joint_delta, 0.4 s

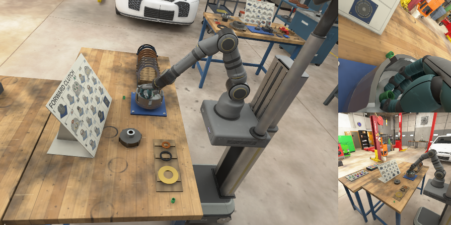R joints 6 24 0 118 -76 19 103, 503 -96 921, 1 0 -100, 77 -63 1, 7, tips 12 30 104, 20 51 105, 6 48 105. Torso joints 588. Base. Camera 590 887 1660, -18 -75 -63, -98 9 17

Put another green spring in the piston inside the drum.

R500500500500500500501497t500499500i500499500m500499500 B500500500
